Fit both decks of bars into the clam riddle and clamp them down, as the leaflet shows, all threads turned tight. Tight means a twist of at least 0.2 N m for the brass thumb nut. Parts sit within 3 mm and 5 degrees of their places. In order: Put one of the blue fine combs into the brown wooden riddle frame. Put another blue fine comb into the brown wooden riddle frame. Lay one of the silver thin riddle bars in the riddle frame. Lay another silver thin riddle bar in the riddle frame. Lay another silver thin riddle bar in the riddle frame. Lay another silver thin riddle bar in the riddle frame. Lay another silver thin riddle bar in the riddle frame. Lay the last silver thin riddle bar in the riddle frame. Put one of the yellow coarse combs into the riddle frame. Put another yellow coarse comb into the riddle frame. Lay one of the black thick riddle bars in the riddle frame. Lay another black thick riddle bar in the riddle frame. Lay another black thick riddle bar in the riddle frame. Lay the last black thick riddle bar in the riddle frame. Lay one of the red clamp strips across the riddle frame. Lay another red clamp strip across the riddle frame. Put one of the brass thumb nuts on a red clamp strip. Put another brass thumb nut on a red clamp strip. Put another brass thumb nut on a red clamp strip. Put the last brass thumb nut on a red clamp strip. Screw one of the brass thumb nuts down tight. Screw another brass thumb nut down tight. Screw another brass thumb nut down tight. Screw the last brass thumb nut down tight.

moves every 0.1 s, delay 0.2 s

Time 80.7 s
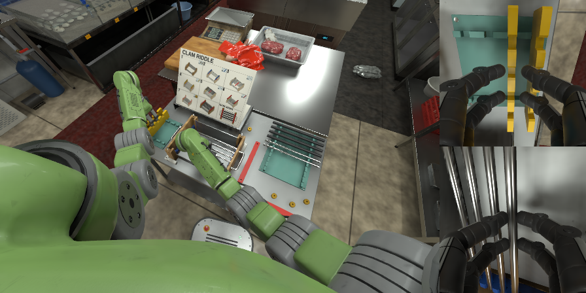C560 R480688353517593533458537418007t518489646i518511646m482512646r482489646e519627272 L405671390500600500411500545017t518517646i518483647m482483647r482517646e432612317 E513560

R501500499
Rt500509496i500487495m500487495r500514494
hold
Rt500504498i500493497m500493497r500507497
Rt500500501i500499500m500499500r500501500
Rt500499500i500501500m500501500r500499500
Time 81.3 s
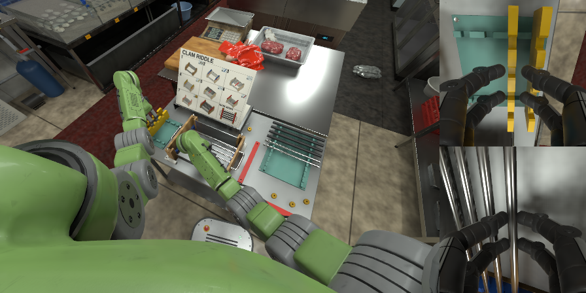C560 R480689353517593534458538418008t518488646i518512646m482512646r482488646e519628272 L405671390500600500411500545017t518517646i518483647m482483647r482517646e432612317 E513560

Rt500499500i500502500m500502500r500499500
Rt500498499r500498499
Rt500498500i500502500m500502500r500498500
Rt500498500r500498500
Ri500502500r500498500
R500493497t500499500m500501500r500498500
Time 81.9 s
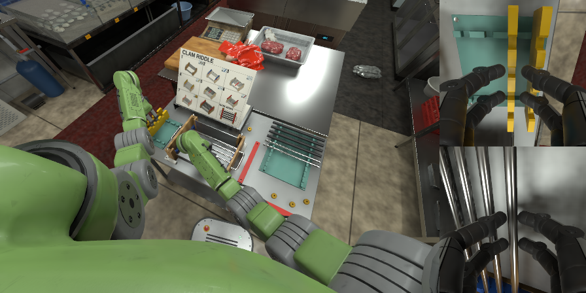C560 R480689353517593534458538418012t518486646i518514646m482514646r482486646e519628272 L405672390500600500411500545017t518517646i518483647m482483647r482517646e432611317 E513560

R501483494t500499500m500501500
R511475494t500499500i500501500m500501500
R527472495
R540472496m500501500r500499500
